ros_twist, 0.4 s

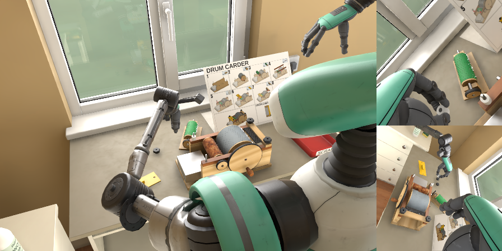R 477 -335 1280, -1 1 -100, 28 96 1, 96, tips 15 -12 123, 21 106 124, 4 106 125, -13 107 122, -28 104 102. L 625 135 1014, 0 1 -100, -97 26 1, 7, tips 16 -35 124, 24 -56 125, 7 -59 126, -10 -43 56, -22 -42 51. Base. Camera -216 330 1655, 77 -23 -59, -32 -95 -5

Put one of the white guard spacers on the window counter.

right_twist: {linear: {x: 0.000, y: 0.000, z: 0.000}, angular: {x: 0.00, y: 0.00, z: 0.00}}
right_gripper: {position: 0.096}
right_thumb: {thumb_x: 0.000, thumb_y: 0.000, thumb_z: 0.000}
right_index: {index_x: 0.000, index_y: 0.000, index_z: 0.000}
right_middle: {middle_x: 0.000, middle_y: 0.000, middle_z: 0.000}
right_ring: {ring_x: 0.000, ring_y: 0.000, ring_z: 0.000}
right_little: {little_x: 0.000, little_y: 0.000, little_z: 0.000}
left_twist: {linear: {x: 0.099, y: 0.041, z: -0.150}, angular: {x: 0.00, y: 0.00, z: 0.00}}
left_gripper: {position: 0.000}
left_thumb: {thumb_x: 0.000, thumb_y: 0.000, thumb_z: 0.000}
left_index: {index_x: 0.000, index_y: 0.000, index_z: 0.000}
left_middle: {middle_x: 0.000, middle_y: 0.000, middle_z: 0.000}
left_ring: {ring_x: 0.000, ring_y: 0.000, ring_z: 0.000}
left_little: {little_x: 0.000, little_y: 0.000, little_z: 0.000}
cmd_vel: {linear: {x: 0.000, y: 0.000}, angular: {z: 0.000}}
